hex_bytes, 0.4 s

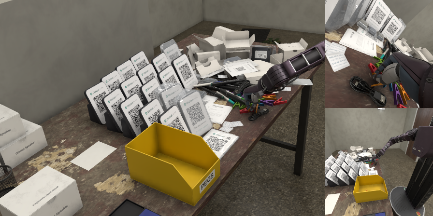R 260 738 1213, -5 100 7, -57 -8 82, 0, tips 13 32 104, 14 44 105, 5 36 61, -8 34 54, -18 33 49. Camera 1521, -5 50 86, 99 10 0

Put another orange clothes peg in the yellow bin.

809814709800800800FF18008008008008008008008017DF8018007DE8018007EE
